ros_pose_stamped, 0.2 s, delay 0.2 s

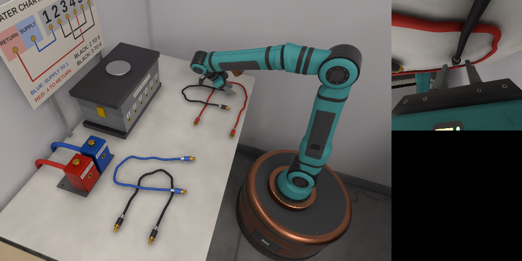R 412 -356 28, -73 4 -69, -5 -100 0, 40. Camera 741 577 821, -12 -64 -76, -99 11 6
pose: {position: {x: 0.4116, y: -0.3560, z: 0.0281}, orientation: {x: -0.918, y: 0.026, z: 0.396, w: 0.009}}
gripper: {position: 0.0398}

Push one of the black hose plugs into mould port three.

pose: {position: {x: 0.4115, y: -0.3561, z: 0.0142}, orientation: {x: -0.914, y: 0.026, z: 0.405, w: 0.012}}
